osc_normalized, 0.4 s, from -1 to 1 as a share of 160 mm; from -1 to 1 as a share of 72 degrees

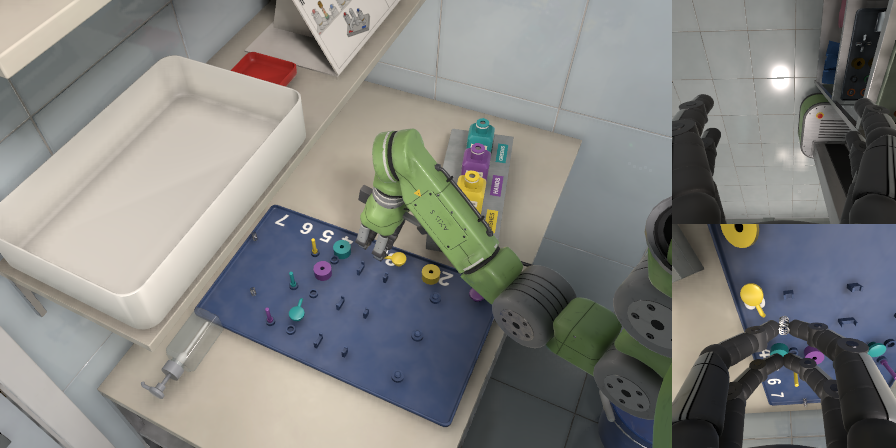R 542 -307 942, 17 0 -99, 2 100 1, 6, tips 18 -11 147, 18 12 147, -18 5 146, -18 -8 146. L 468 360 883, 0 0 -100, 0 -100 0, 126, tips 18 74 147, 18 -74 147, -18 -74 147, -18 74 147. Base. Camera 189 321 1873, 37 -52 -77, -86 -51 -7

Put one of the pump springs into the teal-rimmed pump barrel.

[-0.054, -0.569, 0.133, 0.002, 0.001, 0.056, 1.00, 0.000, 0.000, 0.000, 0.000, 0.000, 0.000, 0.000, 0.000, 0.000, 0.000, 0.000, 0.000, 0.000, 0.000, 0.000, 0.000, 0.000, 0.000, -1.00, 0.000, 0.000, 0.000, 0.000, 0.000, 0.000, 0.000, 0.000, 0.000, 0.000, 0.000, 0.000, 0.000, 0.000, 0.000]
